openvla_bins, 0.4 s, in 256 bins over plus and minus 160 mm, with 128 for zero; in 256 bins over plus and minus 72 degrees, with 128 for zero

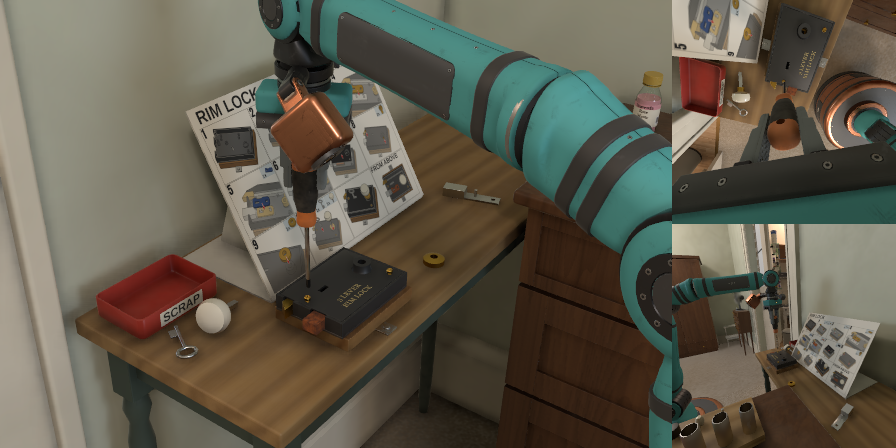R -39 -59 1074, -1 86 50, 99 7 -11, 31. Base. Camera 725, 1 -87 -50

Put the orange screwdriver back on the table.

157 102 159 133 189 160 53 128 128 128
